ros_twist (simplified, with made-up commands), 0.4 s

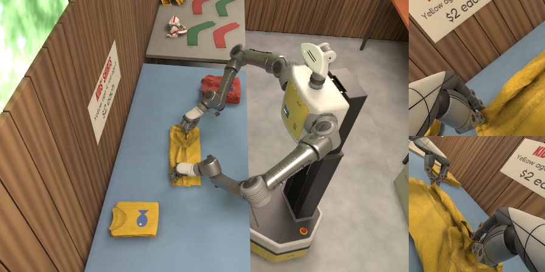R 576 -274 53, 30 11 -95, 89 34 32, 0, tips 20 56 129, 27 61 136, 4 58 135, -12 53 131. L 690 13 40, 32 -14 -94, -86 37 -35, 0, tips 17 -42 134, 26 -56 136, 6 -53 135, -12 -51 131. Base. Camera 877 1109 1590, -19 -64 -74, -97 23 4

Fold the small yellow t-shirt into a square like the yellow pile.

right_twist: {linear: {x: -0.014, y: 0.001, z: -0.023}, angular: {x: 0.01, y: -0.03, z: 0.00}}
right_gripper: {position: 0.000}
right_thumb: {thumb_x: 0.000, thumb_y: 0.000, thumb_z: 0.000}
right_index: {index_x: 0.000, index_y: 0.000, index_z: 0.000}
right_middle: {middle_x: 0.000, middle_y: 0.000, middle_z: 0.000}
right_ring: {ring_x: 0.000, ring_y: 0.000, ring_z: 0.000}
left_twist: {linear: {x: -0.007, y: 0.002, z: -0.014}, angular: {x: -0.02, y: -0.04, z: -0.02}}
left_gripper: {position: 0.000}
left_thumb: {thumb_x: 0.000, thumb_y: 0.000, thumb_z: 0.000}
left_index: {index_x: 0.000, index_y: 0.000, index_z: 0.000}
left_middle: {middle_x: 0.000, middle_y: 0.000, middle_z: 0.000}
left_ring: {ring_x: 0.000, ring_y: 0.000, ring_z: 0.000}
cmd_vel: {linear: {x: 0.000, y: 0.000}, angular: {z: 0.000}}
